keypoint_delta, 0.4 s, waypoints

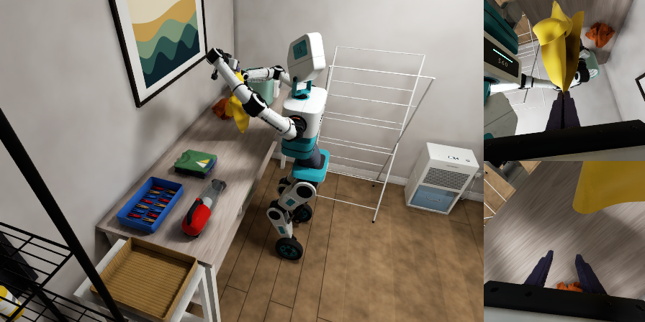R 3 979 1782, 1 100 0, -95 1 -32, 52. L -27 588 1535, 40 53 75, -88 0 48, 3. Base. Camera 1111, 0 62 78, 100 0 0

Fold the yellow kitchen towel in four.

R500500500 L500492498504501497496501501 B500500500
